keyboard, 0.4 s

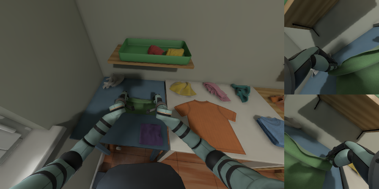R 91 551 425, -18 84 51, 16 -49 86, 0, tips 13 40 101, 20 45 105, 4 45 104. L -105 550 448, 13 86 50, 10 49 -87, 0, tips 12 -35 105, 19 -40 105, 3 -39 105. Base. Head -3 41. Camera 1354, 1 76 65, 100 -1 0

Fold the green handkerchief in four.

R> a3 f5 s23 L> a3 f5 s23
